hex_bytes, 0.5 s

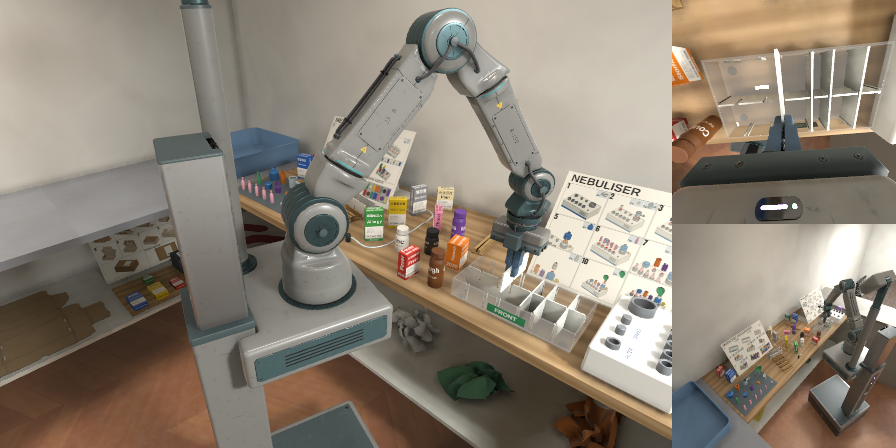R 402 539 777, 0 100 0, 69 0 -72, 2. Base. Camera 1450, -1 46 89, 100 2 0

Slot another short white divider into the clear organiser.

7EE80794A800800800FFD800800800
